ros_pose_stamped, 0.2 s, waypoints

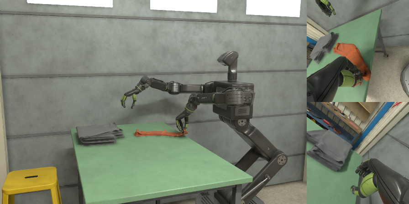R 727 -186 978, 17 2 -98, 98 3 17, 40, tips 15 19 125, 21 74 126, 4 74 125, -13 75 122, -28 76 109. L 416 123 861, -10 9 -99, -75 64 14, 0, tips 16 -42 125, 23 -53 127, 2 -48 125, -13 -47 122, -28 -49 110. Base. Camera 1027 1826 1329, -23 -96 -16, -97 23 0
right_pose: {position: {x: 0.7273, y: -0.1865, z: 0.9778}, orientation: {x: 0.692, y: 0.717, z: 0.067, w: 0.057}}
right_gripper: {position: 0.0398}
right_thumb: {thumb_x: 0.0145, thumb_y: 0.0192, thumb_z: 0.1248}
right_index: {index_x: 0.0213, index_y: 0.0739, index_z: 0.1255}
right_middle: {middle_x: 0.0042, middle_y: 0.0741, middle_z: 0.1254}
right_ring: {ring_x: -0.0126, ring_y: 0.0747, ring_z: 0.1216}
right_little: {little_x: -0.0280, little_y: 0.0763, little_z: 0.1094}
left_pose: {position: {x: 0.4162, y: 0.1232, z: 0.8613}, orientation: {x: 0.418, y: -0.906, z: -0.063, w: 0.026}}
left_gripper: {position: 0.0000}
left_thumb: {thumb_x: 0.0161, thumb_y: -0.0416, thumb_z: 0.1252}
left_index: {index_x: 0.0229, index_y: -0.0534, index_z: 0.1266}
left_middle: {middle_x: 0.0020, middle_y: -0.0482, middle_z: 0.1250}
left_ring: {ring_x: -0.0129, ring_y: -0.0473, ring_z: 0.1220}
left_little: {little_x: -0.0276, little_y: -0.0485, little_z: 0.1097}
base: {forward: 0.0000, left: 0.0000, turn_left: 0.000}

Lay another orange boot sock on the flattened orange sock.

right_pose: {position: {x: 0.7276, y: -0.1863, z: 0.9776}, orientation: {x: 0.692, y: 0.717, z: 0.067, w: 0.057}}
right_gripper: {position: 0.0396}
right_thumb: {thumb_x: 0.0146, thumb_y: 0.0190, thumb_z: 0.1248}
right_index: {index_x: 0.0213, index_y: 0.0740, index_z: 0.1255}
right_middle: {middle_x: 0.0042, middle_y: 0.0742, middle_z: 0.1253}
right_ring: {ring_x: -0.0126, ring_y: 0.0748, ring_z: 0.1216}
right_little: {little_x: -0.0279, little_y: 0.0755, little_z: 0.1094}
left_pose: {position: {x: 0.4257, y: 0.1144, z: 0.8602}, orientation: {x: 0.404, y: -0.890, z: -0.194, w: 0.085}}
left_thumb: {thumb_x: 0.0202, thumb_y: -0.0802, thumb_z: 0.1039}
left_index: {index_x: 0.0182, index_y: -0.0290, index_z: 0.1151}
left_middle: {middle_x: 0.0048, middle_y: -0.0383, middle_z: 0.1192}
left_ring: {ring_x: -0.0128, ring_y: -0.0479, ring_z: 0.1220}
left_little: {little_x: -0.0275, little_y: -0.0485, little_z: 0.1097}
base: {forward: -0.0003, left: 0.0000, turn_left: 0.000}
